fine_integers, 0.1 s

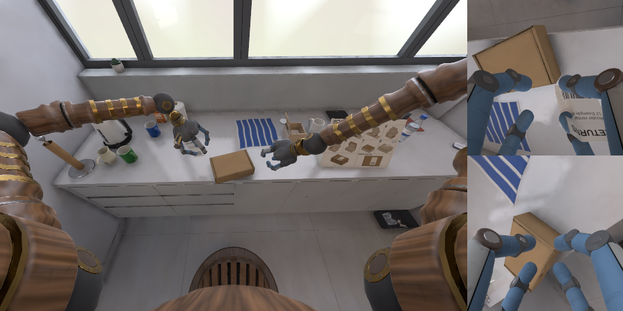R 619 -191 172, 42 38 -82, -91 16 -39, 42, tips 0 -31 179, 30 0 179, 0 31 178, -30 0 179. L 650 175 208, -1 -35 -94, -65 71 -26, 58, tips 0 39 179, 39 0 179, 0 -38 178, -44 0 178. Base. Head 0 52. Camera 113 0 827, 62 0 -79, 0 -100 0
61887,-19125,17190,-17261,18594,-67,4232,0,-3128,17882,3018,30,17860,-6,3064,17849,-3049,-27,17859,64993,17474,20818,10260,-27807,5011,5828,0,3940,17859,3860,24,17874,-27,-3849,17843,-4363,36,17828,0,0,0,-6,9003

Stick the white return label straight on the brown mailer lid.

61473,-21277,17971,-16800,19507,-478,5257,0,-3623,17881,3559,29,17860,-6,3577,17842,-3539,-28,17859,65102,17792,20977,10525,-27782,4956,6009,0,4015,17857,3972,23,17877,-27,-3961,17846,-4478,47,17815,1,10,-1,-10,9004
